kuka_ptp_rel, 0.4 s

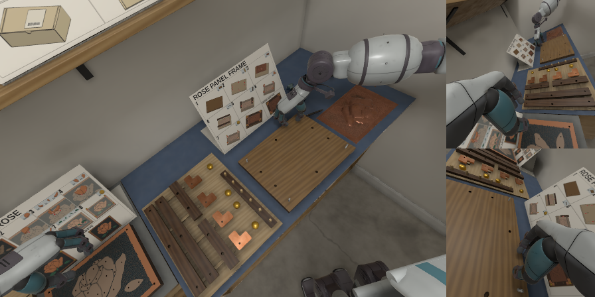R joints 96 28 -91 89 87 -57 -25, 706 41 867, -1 -17 -98, 13 98 -17, 32, tips 21 32 153, 30 84 155, 6 84 154. L joints 103 120 -83 96 128 -71 -65, 319 772 1109, 0 0 -100, -82 57 0, 36, tips 21 -30 153, 30 -87 154, 6 -86 154. Torso joints 491. Base. Camera 186 352 1607, 54 1 -84, -24 -96 -16

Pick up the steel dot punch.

R: PTP_REL {A1 -2.03, A2 6.62, A3 1.26, A4 5.46, A5 -12.26, A6 6.81, A7 30.33}
R: GRIP(28.7)
R: SET_thumb({thumb_x 0.0, thumb_y 2.0, thumb_z 0.0})
R: SET_index({index_x -0.7, index_y -1.1, index_z -0.5})
R: SET_middle({middle_x 0.0, middle_y -1.1, middle_z -0.5})
